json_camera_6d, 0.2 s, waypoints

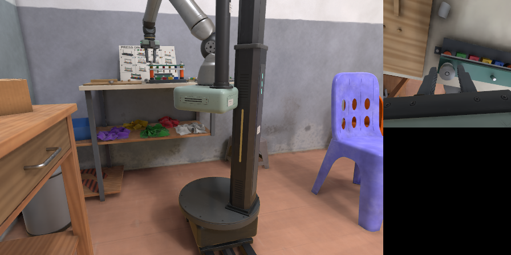R -258 -426 1352, 1 96 26, 86 -14 50, 37. Base. Camera 876, -1 -97 -26
{"arm": {"position": [-0.258, -0.426, 1.352], "rotation": [-0.515, -0.221, 0.828, 0.857, -0.142, 0.495], "gripper": 0.037}, "base": [0.000, 0.000, 0.000]}

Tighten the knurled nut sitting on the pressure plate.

{"arm": {"position": [-0.258, -0.425, 1.351], "rotation": [-0.612, -0.199, 0.765, 0.791, -0.167, 0.589], "gripper": 0.042}, "base": [0.000, 0.000, 0.000]}
